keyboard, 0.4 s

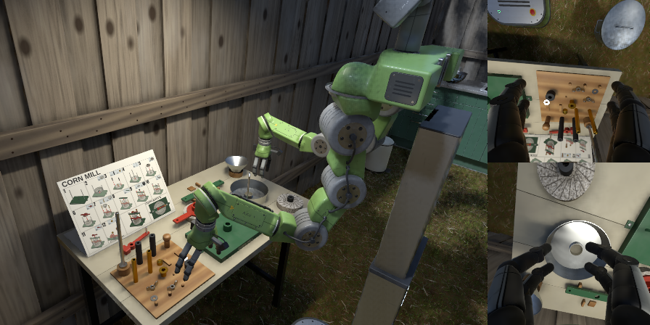R 144 791 1449, 0 100 0, -38 0 -93, 51, tips 18 -34 146, 18 34 147, -18 34 147, -18 -33 147. L -85 773 808, -11 99 8, -61 0 -80, 126, tips 18 74 147, 18 -74 147, -18 -74 147, -18 74 147. Base. Camera 932, 3 46 89, 100 -7 0

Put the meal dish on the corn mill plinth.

L> s1 B 48 63 -3.1
